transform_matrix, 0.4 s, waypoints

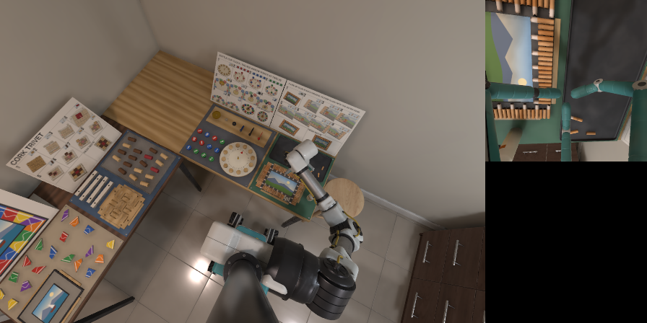R 513 -91 33, 10 -4 -99, 86 -50 10, 18, tips 0 -15 168, 13 8 167, -13 8 167. Camera 28 15 1178, 33 15 -93, 39 -92 0
matrix: 0.497 0.862 0.098 0.513 0.868 -0.495 -0.037 -0.091 0.016 0.103 -0.995 0.033; gripper: 0.018; thumb: 0.000 -0.015 0.168; index: 0.013 0.008 0.167; middle: -0.013 0.008 0.167

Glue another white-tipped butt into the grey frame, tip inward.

matrix: 0.999 0.047 0.013 0.597 0.048 -0.998 -0.038 -0.099 0.011 0.038 -0.999 0.023; middle: -0.014 0.008 0.168
